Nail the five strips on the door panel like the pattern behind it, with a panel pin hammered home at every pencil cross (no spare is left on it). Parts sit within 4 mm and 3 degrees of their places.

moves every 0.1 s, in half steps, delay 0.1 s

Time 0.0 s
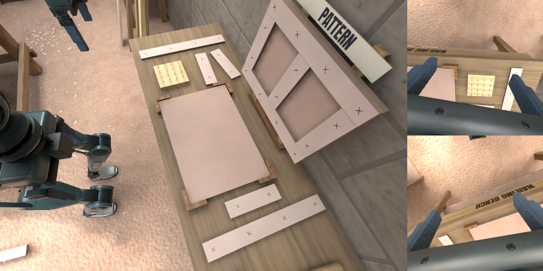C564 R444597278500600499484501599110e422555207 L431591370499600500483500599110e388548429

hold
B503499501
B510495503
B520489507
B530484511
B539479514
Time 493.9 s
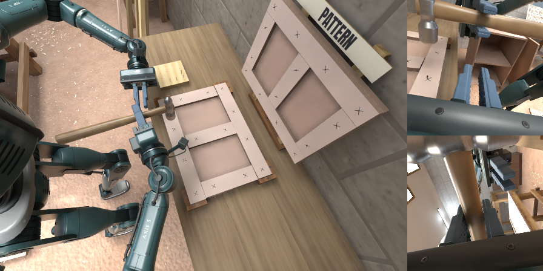C564 R466633331462506592488599488023e466627208 L462632338517516403401499483013e386599416

R483350465538488475500
R493464489507498493500
R515660534460512525500
R505546511489502507500
R483348465538488473500
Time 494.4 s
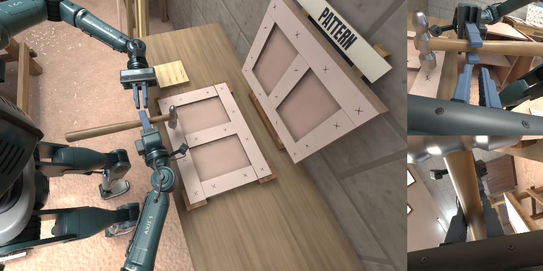C564 R466635332462506592487598488024e465628208 L462632338517516403402499483013e386599416

R491464489507498493500
R514656532460512525500
R507548511489502507500
R485350466538488473500
R493464489509498493500
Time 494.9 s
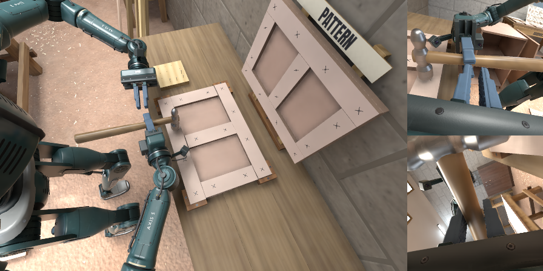C564 R465624329460501592493600496023e466626205 L462632338517516403401499483013e386599416

R513656534462512525500
R504550513491502509500
R483350465538488475500
R494464487507498493500
R515656534460512525500
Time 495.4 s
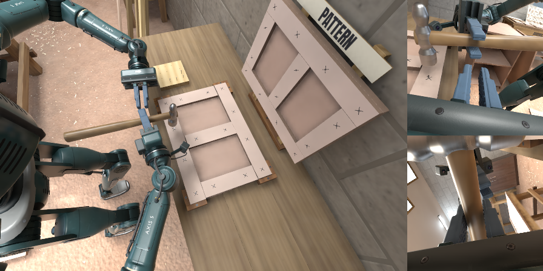C564 R464615327458496591498600504023e466625205 L462631338517516403401499483013e386599416

R506550513491502509500
R483350465538488473500
R492460487507498491500
R515662536458514526500
R513596534469512518500
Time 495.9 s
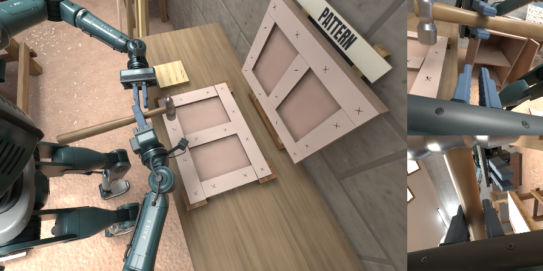C564 R465627329461503592492599493023e466627208 L462631338517516403401499483013e386599416

R494420501504500486500
R488398486510496483500
R495458495
hold
hold
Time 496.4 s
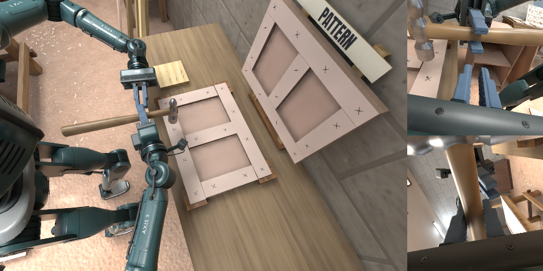C564 R465621331463507592495599490023e470621206 L462632338517516403401499483013e386599416

R487446474522492489500
R482426457534488487500
R501568496495502509500
R519698539453514532500
R504552513489504509500
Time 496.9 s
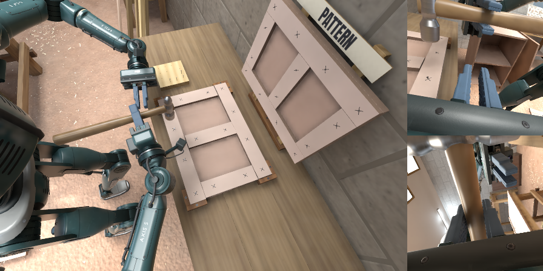C564 R464627329461504592492599492023e466627207 L462631338517516403401499483013e386599416

R485350466538490473500
R493464489507498493500
R515654534460510525500
R507544511489502507500
R483348463538488473500
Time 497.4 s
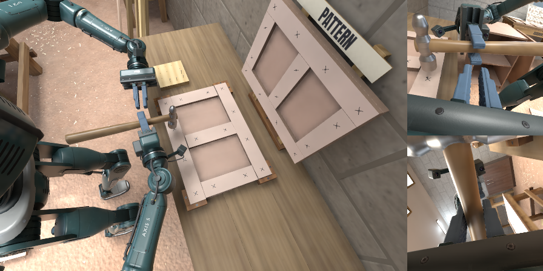C564 R465631330462506592489599490024e466626206 L462632338517516403402499483013e386599416

R492460487509498493500
R515658536460512527500
R506548513489502509500
R483348463538488473500e495492477
R492460487509498493500e495498491
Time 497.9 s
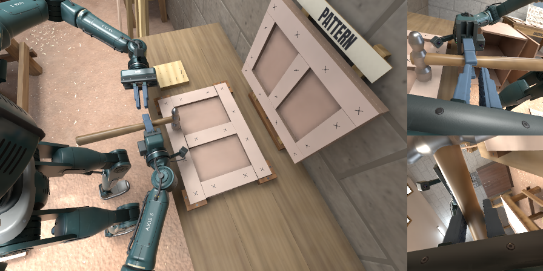C564 R464619327459499591495600499023e466625204 L462632338517516403401499483013e386599416

R513650534462512523500e500516528
R505542511493502509500
R483348463538488473500
R494460487507498493500
R515652534462512523500
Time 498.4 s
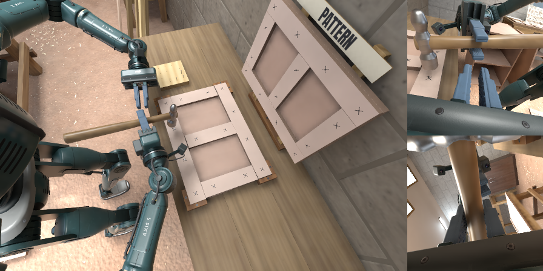C564 R463616326459498591497600501023e466625204 L462631338517516403401499483013e386599416

R505544511493502509500
R483352463538488473500
R492460487507496493500
R513650534460510523500
R507546511491502509500
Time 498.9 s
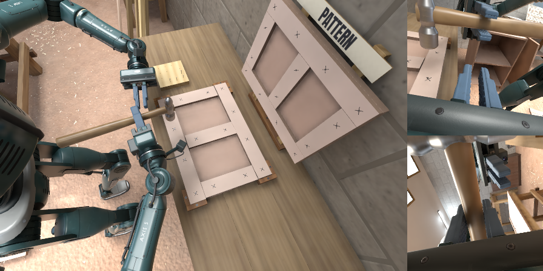C564 R464628329461504592491599492023e465627207 L462631338517516403401499483013e386599416

R485352464538490473500
R494462487507498493500
R513650534463512521500
R504544513491502507500
R483346463538488473500
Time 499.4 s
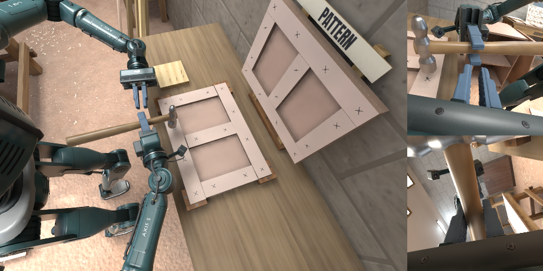C564 R465636331463508593487598486024e465627207 L462632338517516403402499483013e386599416

R494460487507498493500
R515656536458512524500
R512590532470510512500
R492412499507502481500
R486392486513498480500
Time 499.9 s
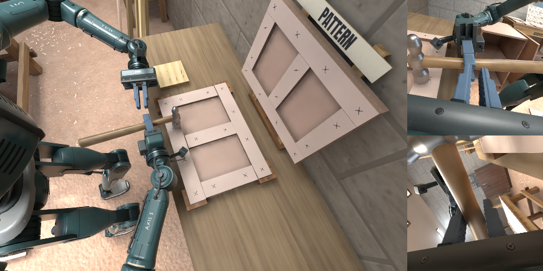C564 R465631332464510593489598485024e469622206 L462632338517516403401499483013e386599416

R493454493508498489500
hold
hold
R492448473521492493500
R490428454531490492500
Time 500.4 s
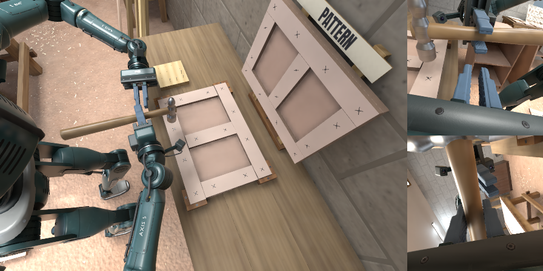C564 R463620330463507593496600491023e468622204 L462632338517516403401499483013e386599416

R507568495492504513500
R520698541453514534500
R504550513489502509500
R483350463538488473500
R494462487507498493500
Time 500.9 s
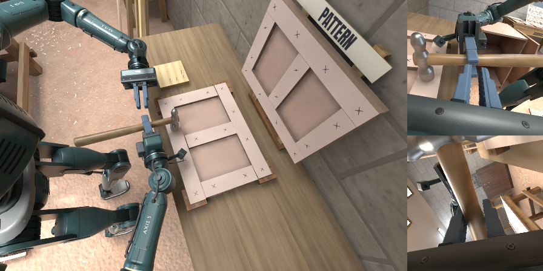C564 R464625328462503593491599493024e466624202 L462632338517516403401499483013e386599416

R515650534461512521500
R507544511491502509500
R483350463540488475500
R494460487507498493500
R513652536461512521500
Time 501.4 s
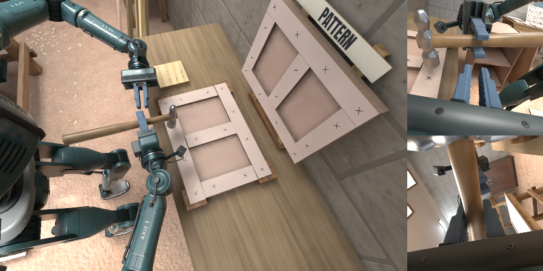C564 R463616325461499592496600500023e466623202 L462631338517516403401499483013e386599416

R507544511491502507500
R483352463538488475500
R494462487507498493500
R513654536460512523500
R506548513491502509500
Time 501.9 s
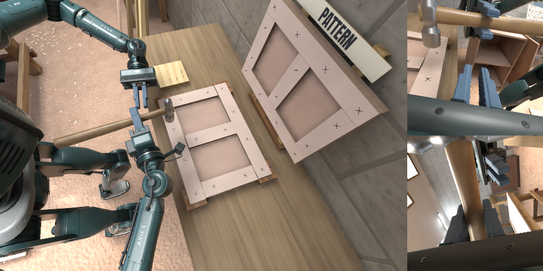C564 R464628327463506593490599490023e466625205 L462631338517516403401499483013e386599416

R485348464540488473500
R494462487507498493500
R513650534461512521500
R506546513491502509500
R485346464540488475500
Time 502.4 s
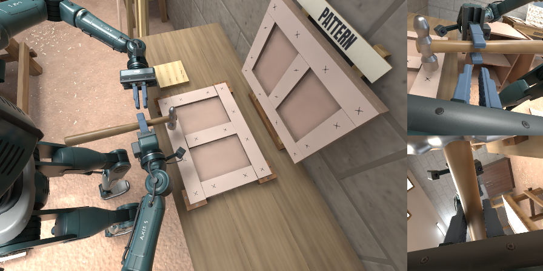C564 R465636330464510593486598484024e465626205 L462632338517516403402499483013e386599416

R494458487507498493500
R513652534461512521500
R505542511493502507500
R483348463540488473500
R494460487507498493500
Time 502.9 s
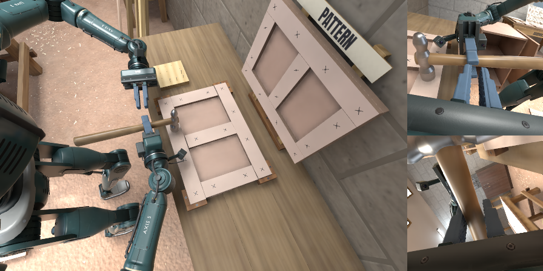C564 R464625328462503593490599493024e465624202 L462632338517516403401499483013e386599416

R515650534461510521500
R507544511491502507500
R483348463540490473500
R492460487507498493500
R515652534460510523500
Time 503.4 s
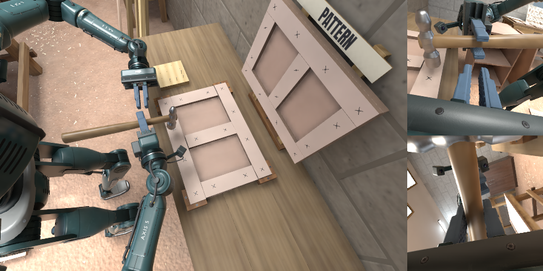C564 R462616325461499592497600500023e466623202 L462631338517516403401499483013e386599416

R507544511491502507500
R483348463538490473500
R494462487505498493500
R515648534461510521500
R507540511491502507500
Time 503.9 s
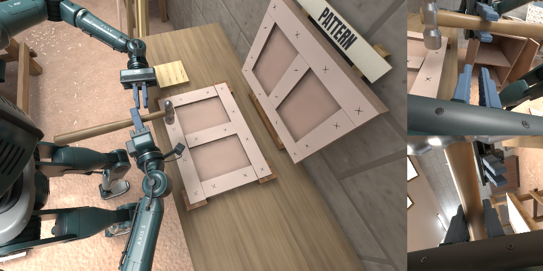C564 R464634329464509593486598485023e466625205 L462632338517516403401499483013e386599416

R483348463538490473500
R492454485509498491500
R513650536461512521500
R509592534470510512500
R490412499507500477500
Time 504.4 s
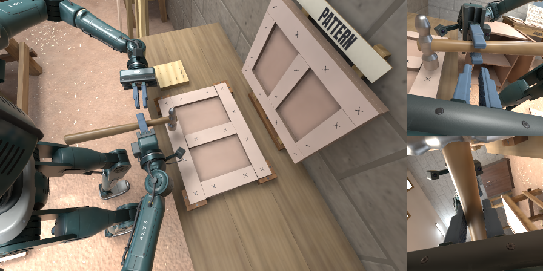C564 R465635331466512593488598483023e468624206 L462632338517516403402499483013e386599416

R484390484513498478500
R493450493
R500496500
R500498500502498498500
hold
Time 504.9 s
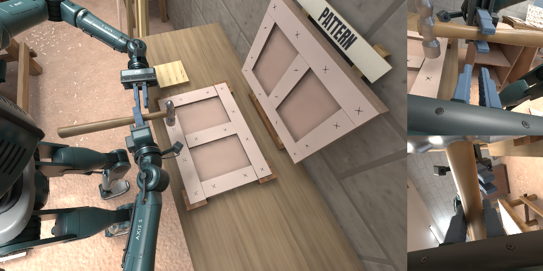C564 R463621329466510593498599488023e471618203 L462632338517516403401499483013e386599416

R500498500502500498500
hold
hold
hold
B500504500
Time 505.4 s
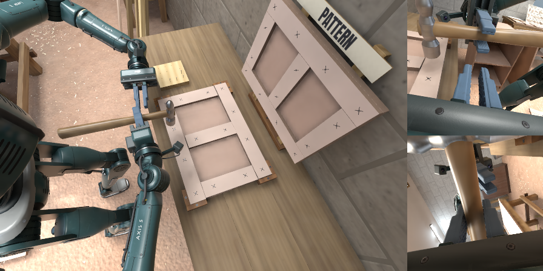C564 R463621329466510593498599489023e470618203 L462632338517516403401499483013e386599416

B500512500
R500498502 B501520500
B501526499
B501530499
B501531499
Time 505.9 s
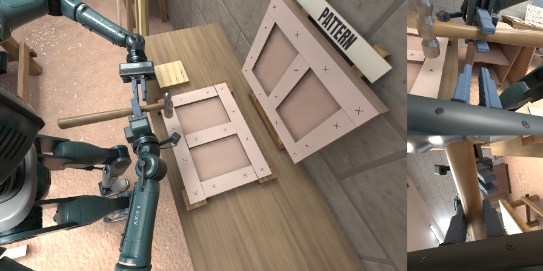C564 R460621339466510594498599489023e467618213 L459632348517516403401499483013e383599426

B501530500
B501526500
B501521500
B501514499
hold
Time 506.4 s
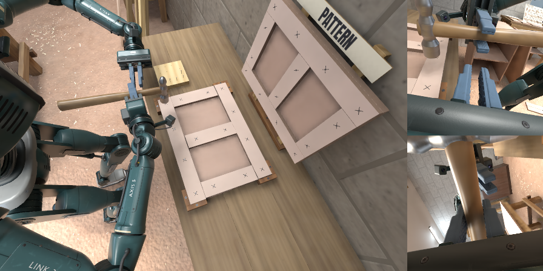C564 R455621352466510594498599489023e463618225 L455632361516516403401499483013e379599439

hold
hold
hold
hold
R510500503502500498500 L510502518506498501500
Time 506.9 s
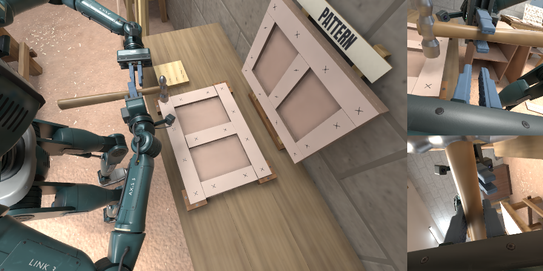C564 R456621351466510594498599489023e463618225 L455632360516516403401499483013e379599438

R521504509 L521506537512494504500
R528506514505500497500 L532510557516492504500
R532506517506500497500 L539512568520490505500
R538508517506500497500 L544512577523488505500
R542508518506500497500 L545514581523488505500
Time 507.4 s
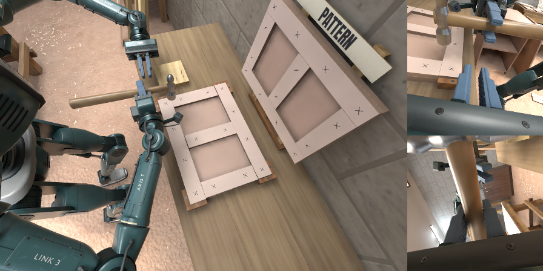C564 R463623355466506594499600493023e462623231 L463634376523532408403498475013e380595439

R544508518506500497500 L547518583523488505500
R542508520506500497500 L545526579523488505500
R536508517 L536544562518490504500
R530506514504500499500 L524558544510494503500e525508491
R525504512505500497500 L513556524504498501500
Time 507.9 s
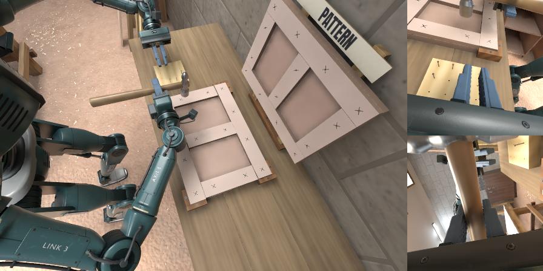C564 R474625360465502594500600498023e463627239 L474644394528548417406499467013e387595438

R519504509 L508540513
R511500506502500498500 L501522504
L500506500
hold
hold
L506504483498500500500
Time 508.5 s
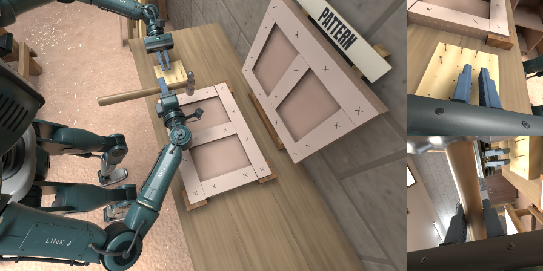C564 R477626361465500594501600500023e463627242 L474650396529549418406499467013e388597437

L513508465496500499500
L514510458494500499500
L512510461494500497500
L510508471
L507506479
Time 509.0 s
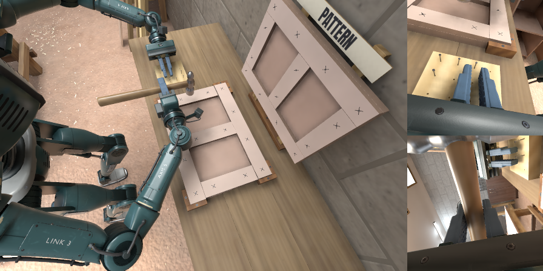C564 R477626361465500594501600500023e463627242 L478652387529545416406499467013e392600435

hold
hold
L500500500
L500500500500500500487
hold
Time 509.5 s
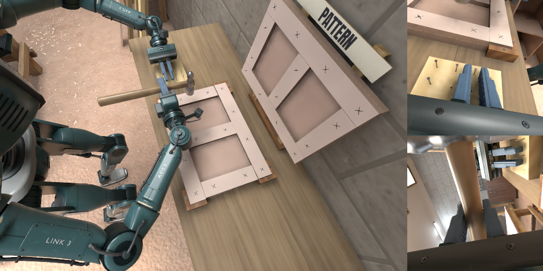C564 R477626361465500594501600500023e463627242 L478653385530545416406499467009e392601435

hold
hold
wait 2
L500478500500500500507
L497456495
L491450475498500500500
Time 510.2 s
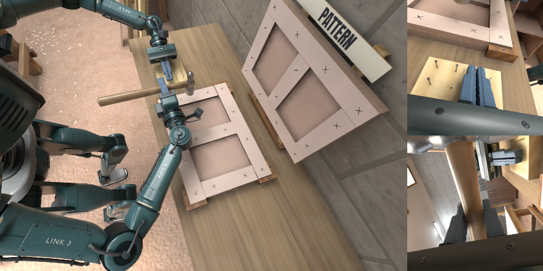C564 R477626361465500594501600500023e463627242 L478648385530545416406499467002e391599436

L485458449
L479476422496500499500
L477494406494500497507
L491508408e515510492
L507514420e532508486
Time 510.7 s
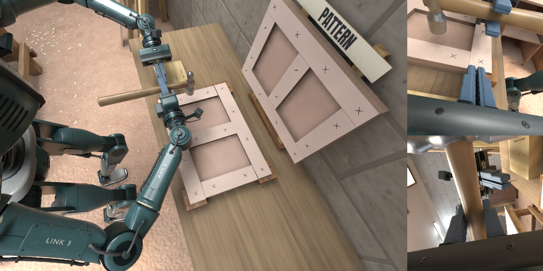C564 R477626361465500594501600500023e463627242 L474643367530542414406499466003e390598436

L513520447
L508528473
L503524492
L500514500
L500508500
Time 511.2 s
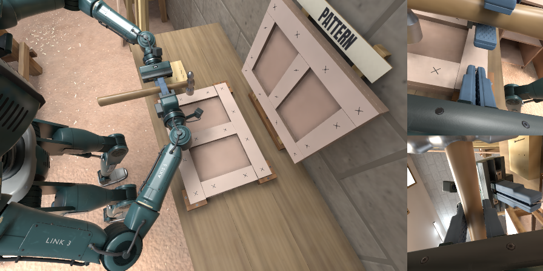C564 R477626361465500594501600500023e463627242 L476648357530541414406500467003e395601433

L498510500
L498510500
hold
L500508502
L500508502
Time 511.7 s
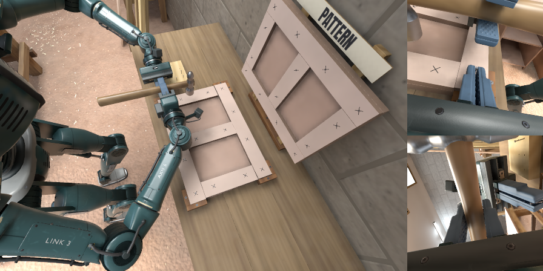C564 R477626361465500594501600500023e463627242 L476649357530541414406500467003e395602433

L500510502
L500512500
hold
hold
R461454490510494483500 L500504500506500503490
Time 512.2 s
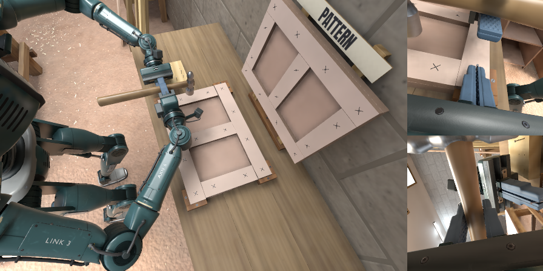C564 R477626361465500594501600500023e463627242 L476650357530541414406500467001e395603433

R422408481521490469500 L500504500512500504500
R404388476523488463500
R410422477516490472500
R432576484479504507500
R459696490452518538500
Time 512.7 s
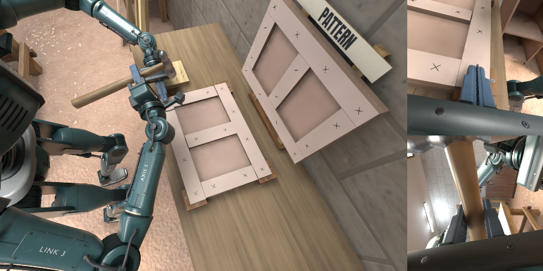C564 R456608356458498591522597513023e462624232 L476650357530546416406500467001e396600433

R495550495491504509500
R516354502537484467500
R504460503508494487500
R484650496464514529500
R497548494492506511500
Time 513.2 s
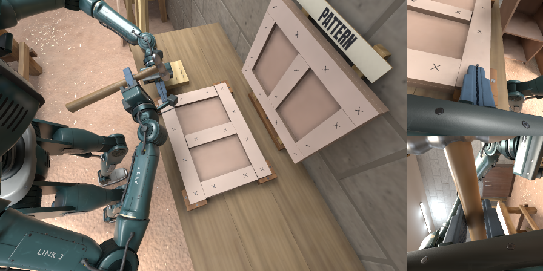C564 R454623356461506592515599500023e460626231 L476650357530545416406500467001e396600433

R516356500537486469500
R504462501508496489500 L498504500
R485648494464514529500
R497544494493504509500 L498504500502500502500
R516354500539486469500
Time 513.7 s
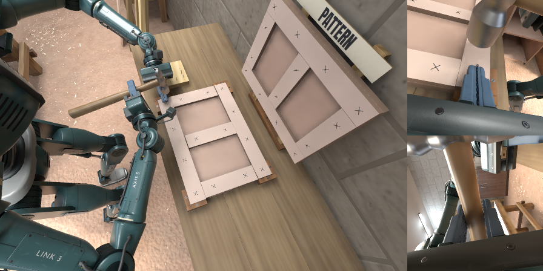C564 R453632354463508593507600494023e458627230 L476650357530546416406500466001e396600433

R506462501508496487500 L498504500
R485652494462516529500
R497542495493506509500
R514352502539486469500
R506452503510494487500
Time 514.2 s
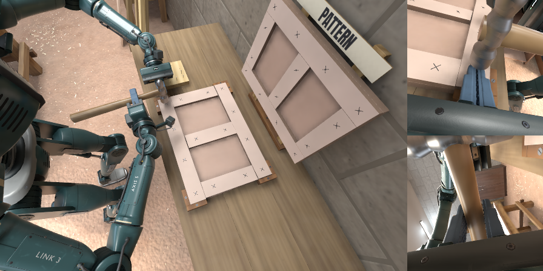C564 R455622355462502592515599504023e460626232 L476650357530546416406500466001e396600433

R484644496464514529500
R487576490479516535500
R509404493514504514500
R567408515
R620514537502498500500
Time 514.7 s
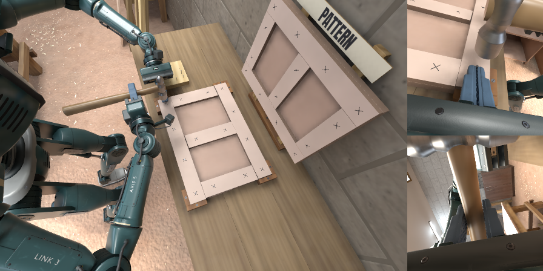C564 R456617354464499593503600502023e461625231 L476650357530546416406500466001e396600433

R627560544497500504500
R575538527498502502500
hold
hold
hold
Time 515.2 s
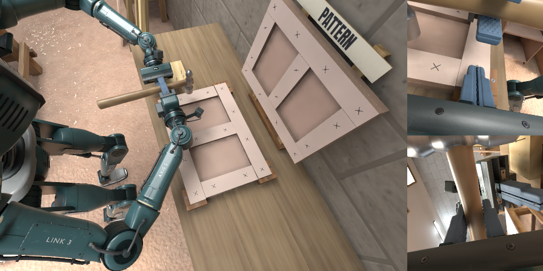C564 R477626361465500594501600500023e463627242 L476650357530546416406500466001e396600433

R461458490508496485500
R420416481516490470500
R400394476521488463500
R408430477514492472500
R434580481479506507500
